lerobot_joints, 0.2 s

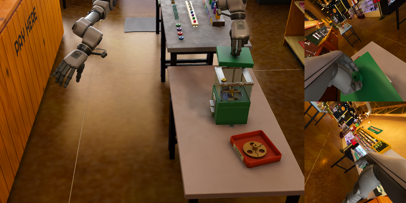R joints 25 6 67 156 37 -161, 684 -275 285, 31 -29 -90, 92 -15 37, 96, tips 15 -12 123, 26 105 124, 5 106 125, -16 106 122, -40 102 103. L joints -22 34 127 10 -69 37, 376 396 348, -1 0 -100, -97 -26 0, 28, tips 15 -26 124, 22 -68 125, 5 -70 125, -12 -43 56, -28 -40 50. Torso joints 672. Base. Camera 1971 382 1179, -79 -18 -58, -22 98 -1
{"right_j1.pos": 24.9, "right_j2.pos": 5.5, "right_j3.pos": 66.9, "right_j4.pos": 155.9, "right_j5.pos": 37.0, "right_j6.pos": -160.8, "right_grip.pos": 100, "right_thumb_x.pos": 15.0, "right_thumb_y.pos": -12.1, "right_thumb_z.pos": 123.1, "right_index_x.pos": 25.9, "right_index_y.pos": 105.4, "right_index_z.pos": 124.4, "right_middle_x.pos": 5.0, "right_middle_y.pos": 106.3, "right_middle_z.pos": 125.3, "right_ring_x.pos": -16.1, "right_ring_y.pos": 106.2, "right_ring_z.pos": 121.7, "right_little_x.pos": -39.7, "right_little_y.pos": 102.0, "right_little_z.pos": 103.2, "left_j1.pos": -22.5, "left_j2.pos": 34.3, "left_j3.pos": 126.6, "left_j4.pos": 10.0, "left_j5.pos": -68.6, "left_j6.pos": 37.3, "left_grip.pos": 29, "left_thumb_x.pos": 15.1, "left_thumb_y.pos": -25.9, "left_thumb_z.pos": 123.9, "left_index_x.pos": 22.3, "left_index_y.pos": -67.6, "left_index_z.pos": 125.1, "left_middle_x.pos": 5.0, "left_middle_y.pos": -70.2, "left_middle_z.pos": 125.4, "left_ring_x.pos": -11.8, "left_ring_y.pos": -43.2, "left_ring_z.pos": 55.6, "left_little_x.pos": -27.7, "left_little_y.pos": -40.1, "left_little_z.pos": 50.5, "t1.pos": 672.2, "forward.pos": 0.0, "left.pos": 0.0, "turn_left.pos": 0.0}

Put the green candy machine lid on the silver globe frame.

{"right_j1.pos": 24.8, "right_j2.pos": 5.6, "right_j3.pos": 66.9, "right_j4.pos": 156.1, "right_j5.pos": 37.0, "right_j6.pos": -160.9, "right_grip.pos": 100, "right_thumb_x.pos": 15.0, "right_thumb_y.pos": -12.0, "right_thumb_z.pos": 123.1, "right_index_x.pos": 25.9, "right_index_y.pos": 105.4, "right_index_z.pos": 124.4, "right_middle_x.pos": 5.0, "right_middle_y.pos": 106.3, "right_middle_z.pos": 125.3, "right_ring_x.pos": -16.1, "right_ring_y.pos": 106.2, "right_ring_z.pos": 121.8, "right_little_x.pos": -39.7, "right_little_y.pos": 102.0, "right_little_z.pos": 103.2, "left_j1.pos": -17.8, "left_j2.pos": 31.5, "left_j3.pos": 120.8, "left_j4.pos": 10.4, "left_j5.pos": -67.3, "left_j6.pos": 33.2, "left_grip.pos": 13, "left_thumb_x.pos": 17.8, "left_thumb_y.pos": -51.8, "left_thumb_z.pos": 115.0, "left_index_x.pos": 21.4, "left_index_y.pos": -56.5, "left_index_z.pos": 122.0, "left_middle_x.pos": 5.0, "left_middle_y.pos": -56.6, "left_middle_z.pos": 120.3, "left_ring_x.pos": -11.6, "left_ring_y.pos": -42.6, "left_ring_z.pos": 55.8, "left_little_x.pos": -27.5, "left_little_y.pos": -40.0, "left_little_z.pos": 50.7, "t1.pos": 672.3, "forward.pos": 0.1, "left.pos": 0.0, "turn_left.pos": 0.0}
